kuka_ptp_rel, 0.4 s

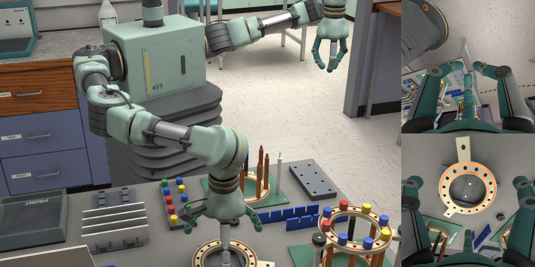R joints 92 18 -96 51 -118 105 32, 650 -174 74, 0 0 -100, -85 53 0, 142, tips 0 -91 141, 78 45 142, -79 46 141. L joints 121 74 -90 111 -134 152 60, 361 418 269, 0 0 -100, 14 99 0, 22, tips 0 19 147, 16 -10 146, -16 -9 147. Torso joints 291. Base. Camera 1258 -588 730, -76 46 -47, 53 85 -3

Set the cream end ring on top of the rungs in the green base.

R: PTP_REL {A1 -3.10, A2 -0.39, A3 0.12, A4 -0.92, A5 -0.24, A6 -3.18, A7 -0.78}
L: GRIP(21.9)
